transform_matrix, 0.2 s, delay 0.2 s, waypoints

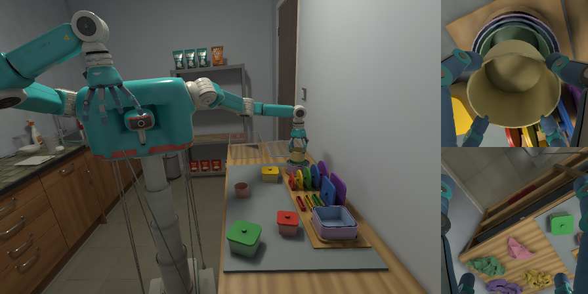R 354 -1 1386, 0 0 -100, 0 100 0, 126, tips 0 -73 123, 72 0 123, 0 72 123, -72 0 123. L -101 787 1007, 0 1 -100, -18 98 1, 78, tips 0 45 123, 46 0 123, 0 -47 123, -46 0 123. Base. Camera 1001 215 1485, -93 11 -34, 15 99 -9
right matrix: -1.000 0.000 -0.001 0.354 0.000 1.000 -0.001 -0.001 0.001 -0.001 -1.000 1.386; gripper: 0.126; thumb: 0.000 -0.073 0.123; index: 0.072 0.000 0.123; middle: 0.000 0.072 0.123; ring: -0.072 0.000 0.123
left matrix: -0.984 -0.176 0.001 -0.101 -0.176 0.984 0.006 0.787 -0.002 0.005 -1.000 1.007; gripper: 0.078; thumb: 0.000 0.045 0.123; index: 0.046 0.000 0.123; middle: 0.000 -0.047 0.123; ring: -0.046 0.000 0.123
base: 0.000 0.000 0.000

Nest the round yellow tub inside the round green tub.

right matrix: -1.000 0.000 0.000 0.355 0.000 1.000 -0.001 0.000 0.000 -0.001 -1.000 1.386
left matrix: -0.985 -0.171 -0.004 -0.101 -0.171 0.985 0.012 0.787 0.002 0.012 -1.000 0.977; gripper: 0.064; thumb: 0.000 0.037 0.122; index: 0.032 0.002 0.121; middle: 0.000 -0.032 0.122; ring: -0.032 0.002 0.122
